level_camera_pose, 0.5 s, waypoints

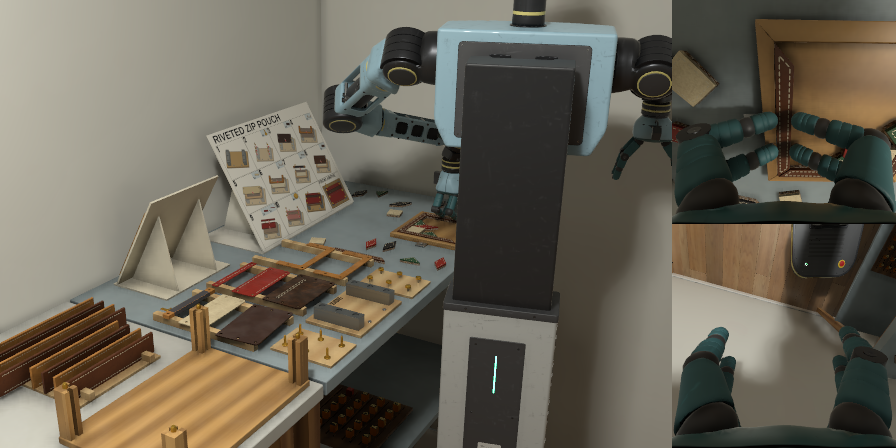R 695 544 1753, 0 100 0, -96 0 27, 112, tips 19 -66 131, 19 66 131, -19 66 131, -19 -66 131. L 291 730 1955, 0 100 1, -51 0 -86, 11, tips 19 14 109, 19 -13 109, -19 -13 109, -19 13 109. Base. Camera 739, 0 35 94, 100 0 0
R674636688500600500404500527112t500500500i500500500m500500500r500500500 L573682739500600501449500414011t500500500i500500500m500500500r500500500 B500500500

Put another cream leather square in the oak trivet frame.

L560677745497600502452500412039t500514503i500486503m500486503r500514503
